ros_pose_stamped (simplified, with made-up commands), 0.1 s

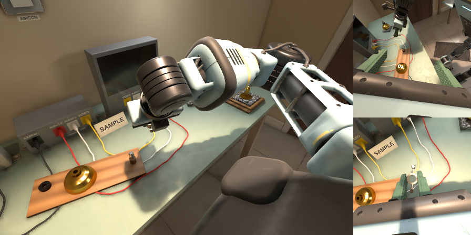R 493 -257 924, 55 -21 -81, -36 -93 0, 23. L 453 90 1083, -17 -85 -51, -81 41 -42, 110. Base. Camera 203 -61 1222, 54 -55 -64, -72 -70 0
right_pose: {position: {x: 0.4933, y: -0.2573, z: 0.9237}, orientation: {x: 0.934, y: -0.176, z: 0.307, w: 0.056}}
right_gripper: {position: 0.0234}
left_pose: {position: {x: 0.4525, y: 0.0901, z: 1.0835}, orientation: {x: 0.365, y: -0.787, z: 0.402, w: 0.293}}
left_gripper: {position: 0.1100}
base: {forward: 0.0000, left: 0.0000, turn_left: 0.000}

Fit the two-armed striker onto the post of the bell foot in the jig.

right_pose: {position: {x: 0.4842, y: -0.3171, z: 0.9236}, orientation: {x: 0.920, y: -0.237, z: 0.302, w: 0.080}}
right_gripper: {position: 0.0000}
left_pose: {position: {x: 0.4527, y: 0.0901, z: 1.0828}, orientation: {x: 0.365, y: -0.787, z: 0.401, w: 0.293}}
